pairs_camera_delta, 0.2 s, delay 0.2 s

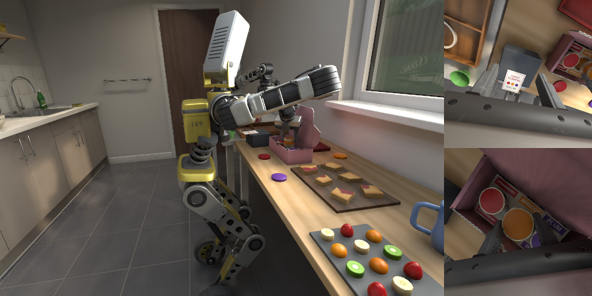R 326 -46 1056, 26 74 62, 85 13 -51, 51. L 247 -225 1237, 5 94 33, 31 30 -90, 66. Base. Camera 405, -5 -94 -33

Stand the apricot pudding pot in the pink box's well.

R: position x=+4 y=+32 z=+11 grip=-2 | L: position x=+0 y=+0 z=+0 | base forward=+0 left=+0 turn_left=+0.0
